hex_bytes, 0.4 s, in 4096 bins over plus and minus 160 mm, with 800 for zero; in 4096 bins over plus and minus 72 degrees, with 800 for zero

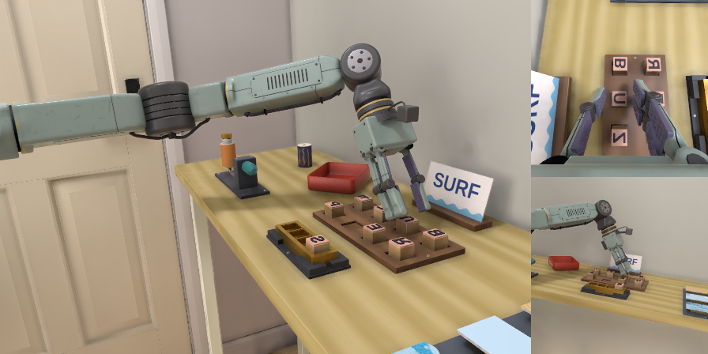R 212 247 638, 19 85 -49, -93 0 -37, 42. Camera 303, -2 28 96, 100 7 0

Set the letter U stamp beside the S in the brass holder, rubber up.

7C4801862801801801DC4
